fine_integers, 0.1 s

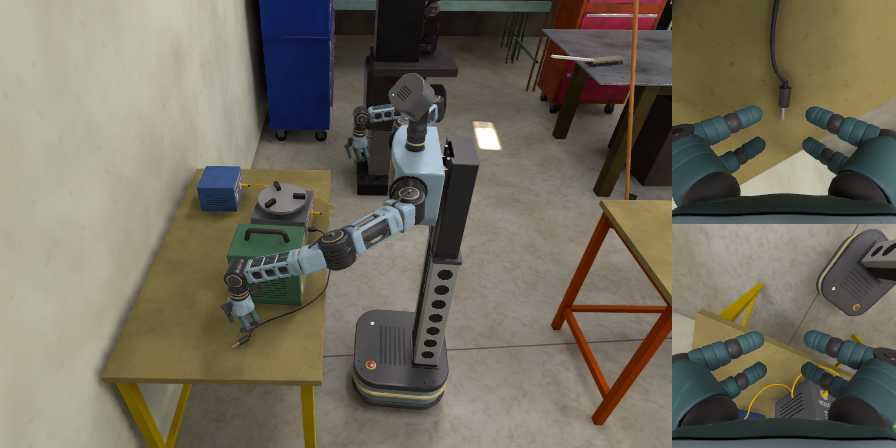R 262 -448 158, 6 4 -100, -55 84 0, 34, tips 19 -25 109, 19 25 110, -19 25 109, -19 -26 110. L 574 461 82, 5 6 -100, -77 64 0, 37, tips 19 27 111, 19 -27 111, -19 -27 111, -19 27 112. Base. Camera 199 1383 1268, 6 -78 -63, -100 -9 1
26151,-44795,15827,-8790,29459,299,3411,1856,-2492,10931,1857,2539,11015,-1857,2515,10938,-1857,-2567,10996,57370,46141,8247,-13035,27820,553,3749,1858,2670,11101,1857,-2699,11129,-1857,-2688,11138,-1857,2710,11155,0,0,0

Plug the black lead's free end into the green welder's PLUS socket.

26173,-44788,15825,-8790,29462,300,3383,1857,-2496,10913,1857,2532,11025,-1857,2564,10950,-1857,-2577,11006,56640,45200,4180,-14442,27150,618,3325,1858,2408,10935,1857,-2374,10901,-1857,-2363,10911,-1857,2385,10928,2,5,1
